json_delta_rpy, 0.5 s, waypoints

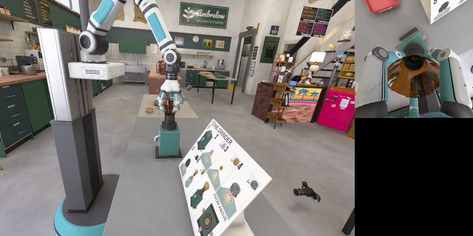R 497 -163 275, 0 0 -100, -98 -18 0, 73, tips 0 -44 145, 42 -13 145, 26 36 146, -26 36 145, -42 -13 145. Base. Camera 497 -1013 521, 5 94 -33, 100 -3 6

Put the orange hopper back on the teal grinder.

{"arm": {"position": {"x": -1.8, "y": 0.9, "z": -12.3}, "grip": 0.37, "thumb": {"thumb_x": 0.0, "thumb_y": 29.4, "thumb_z": -11.3}, "index": {"index_x": -41.0, "index_y": 12.0, "index_z": -21.0}, "middle": {"middle_x": -25.3, "middle_y": -35.2, "middle_z": -21.1}, "ring": {"ring_x": 25.7, "ring_y": -35.0, "ring_z": -21.0}, "little": {"little_x": 41.9, "little_y": 12.0, "little_z": -21.8}}, "base": {"forward": -0.5, "left": 0.3, "turn_left": 0.0}}
